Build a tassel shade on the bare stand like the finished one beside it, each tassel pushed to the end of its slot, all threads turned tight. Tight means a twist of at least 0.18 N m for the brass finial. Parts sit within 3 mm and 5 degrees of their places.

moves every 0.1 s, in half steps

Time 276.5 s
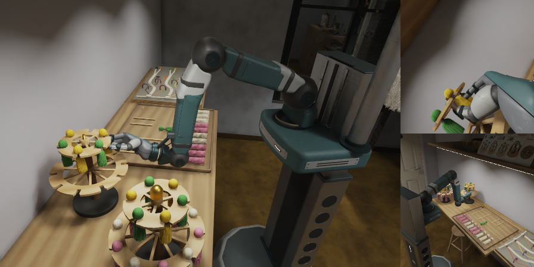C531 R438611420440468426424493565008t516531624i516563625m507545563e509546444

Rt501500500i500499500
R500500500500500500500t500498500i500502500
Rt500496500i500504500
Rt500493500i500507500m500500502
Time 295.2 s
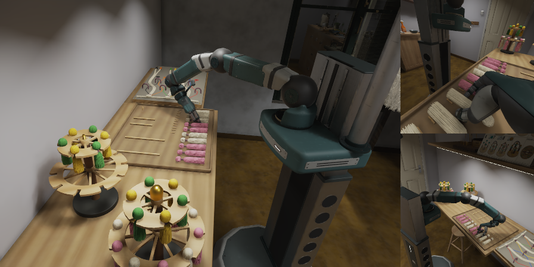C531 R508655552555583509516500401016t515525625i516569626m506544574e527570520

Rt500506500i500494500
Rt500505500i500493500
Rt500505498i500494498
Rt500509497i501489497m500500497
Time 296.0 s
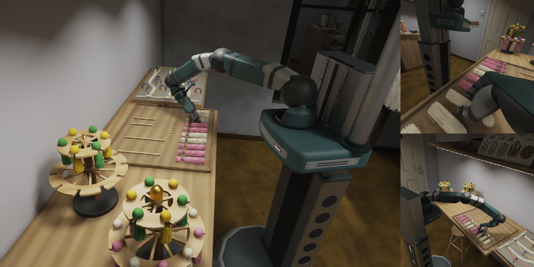C531 R508655552555583509516500401009t515530624i515563626m506544571e527570520

Rm500500497
hold
Rm500500497
R500494500
R500484500
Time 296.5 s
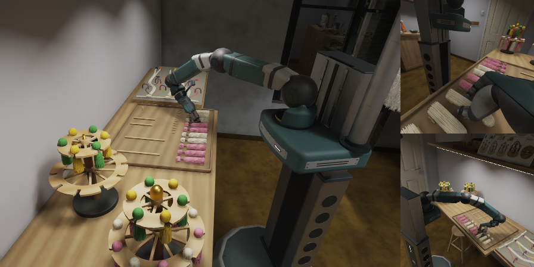C531 R508655552555583509516500401009t515530624i515563626m506544566e527570520

R492466492504498502500m500500497
R480450478510496506500
R464444458518494510500
R448450438526492516500t501514496m500501498
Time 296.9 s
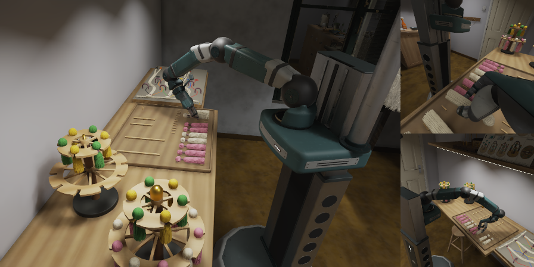C531 R504646548551585516518508402009t515530624i515563626m506544564e526557516

R438462424532490522500
R434476418532490526500
R436488416530492528500
R438496416528492530500
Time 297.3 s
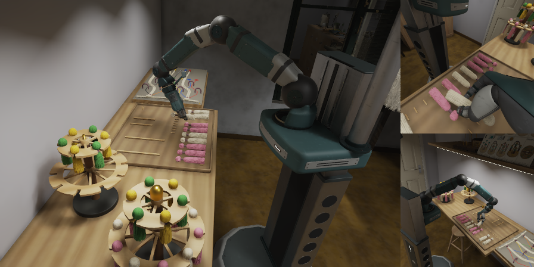C531 R489641531534586539521533408009t515530624i515563626m506545562e523536500

R442498416526492532500
R446500414522494534500
R448500412520494534500
R450500410516494536500
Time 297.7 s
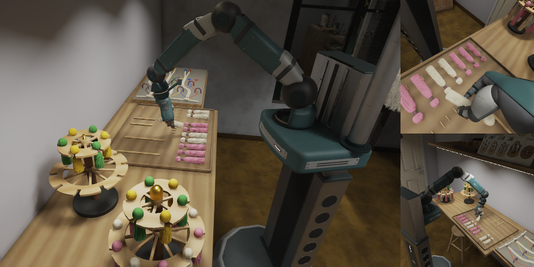C531 R476641512512583554515552416009t515530624i515563626m506545562e524525484

R452498410514494538500
R456496406512494538500
R462494402508494538500
R466492398506492538500
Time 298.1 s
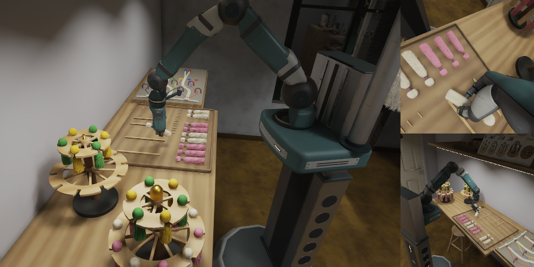C531 R466640493488578561503562421009t515530624i515563626m506545562e527517472

R470490396502492538500
R474488394500494538500
R480486392496494538500
R486486390494494538500
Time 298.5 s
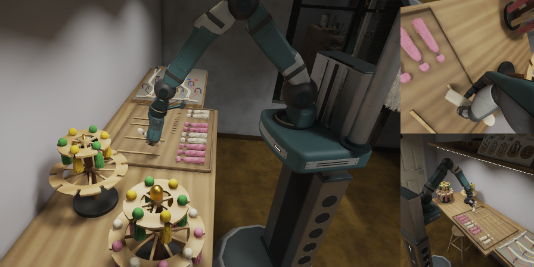C531 R460637472465572560490561421009t515530624i515563626m506545562e532511462

R492486388492492536500
R498488388488492536500
R504494388486490536500
R512504388484490536500
